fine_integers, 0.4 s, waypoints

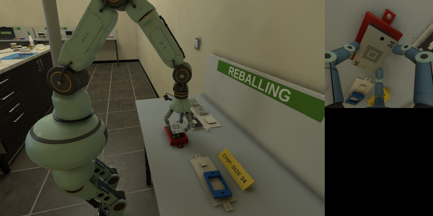R 387 -225 922, 1 0 -100, 98 -20 1, 67, tips 0 -49 147, 32 19 145, -32 20 146. Base. Camera 45 -749 1352, 38 79 -48, 90 -43 1
38696,-22495,92234,24335,19774,128,6668,0,-4907,14669,3235,1934,14547,-3164,1968,14574,0,0,0

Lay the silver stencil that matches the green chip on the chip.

38449,-22509,91428,24292,19830,65,5065,0,-3350,14454,3112,1003,14432,-3051,961,14445,-33,17,0
